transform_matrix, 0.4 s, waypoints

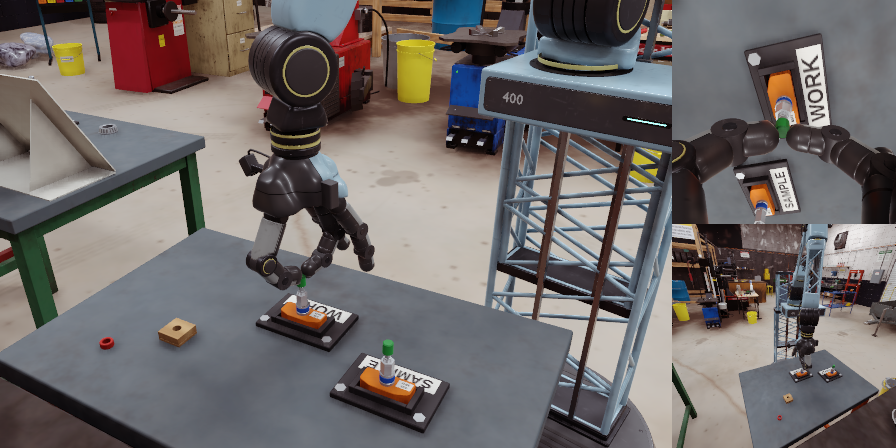R 605 -123 933, 1 1 -100, -100 6 -1, 5, tips 0 -16 158, 30 108 170, 0 12 160, -30 95 176. Camera 1070 360 1353, -66 -60 -46, -66 75 -2
matrix: -0.056 -0.998 0.015 0.605 -0.998 0.056 0.010 -0.123 -0.011 -0.014 -1.000 0.933; gripper: 0.005; thumb: 0.000 -0.016 0.158; index: 0.030 0.108 0.170; middle: 0.000 0.012 0.160; ring: -0.030 0.095 0.176

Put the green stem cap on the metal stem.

matrix: -0.148 -0.989 0.009 0.605 -0.989 0.148 0.003 -0.122 -0.005 -0.008 -1.000 0.931; gripper: 0.000; thumb: 0.000 -0.011 0.155; index: 0.030 0.109 0.169; middle: 0.000 0.004 0.156; ring: -0.030 0.094 0.176
